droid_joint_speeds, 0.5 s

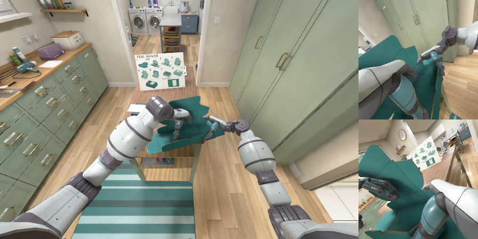R joints 21 23 -9 84 92 -65 0, 636 -131 892, -27 88 -39, 96 29 -1, 119, tips 20 -21 146, 30 138 147, 6 142 146. L joints 35 24 -38 115 36 -82 17, 577 -20 966, -7 -9 -99, -81 58 0, 119, tips 21 16 151, 30 -132 153, 6 -132 154. Torso joints 567. Base. Head 0 47. Camera 109 0 1547, 68 0 -73, 0 -100 0

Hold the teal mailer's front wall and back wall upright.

[0.00, 0.00, 0.00, 0.00, 0.00, 0.00, 0.00, 0.00, -0.007, 0.001, 0.000, 0.000, 0.000, 0.000, 0.000, 0.000, 0.000, -0.32, 0.02, 0.28, 0.21, -0.09, 0.05, 0.51, 0.00, 0.000, 0.011, -0.007, 0.000, -0.014, -0.007, 0.000, -0.014, -0.007, 0.000, 0.000, 0.000, 0.000, 0.00, 0.00]
